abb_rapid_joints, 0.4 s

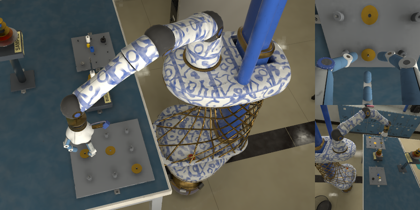R joints -40 58 -24 65 23 62 -46, 589 275 869, 0 0 -100, 48 87 0, 47, tips 0 -31 147, 27 15 147, -27 16 147. Torso joints 532. Base. Camera 525 939 2028, -17 -55 -82, -97 25 3
MoveAbsJ [-39.6,57.7,-23.7,64.8,22.6,61.8,-45.7], vmax, fine, tool0;
g_MoveTo 46.7;
Set_thumb [0.0,-31.2,146.7];
Set_index [27.3,15.4,146.6];
Set_middle [-27.4,15.6,146.8];
Set_torso [531.9];
Set_base [0.0,0.0,0.0];

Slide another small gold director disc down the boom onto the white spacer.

MoveAbsJ [-39.4,59.6,-23.0,64.4,23.0,59.6,-45.6], vmax, fine, tool0;
g_MoveTo 46.8;
Set_thumb [0.0,-31.1,146.7];
Set_index [27.4,15.5,146.5];
Set_middle [-27.2,15.8,146.8];
Set_base [-0.1,0.1,0.0];
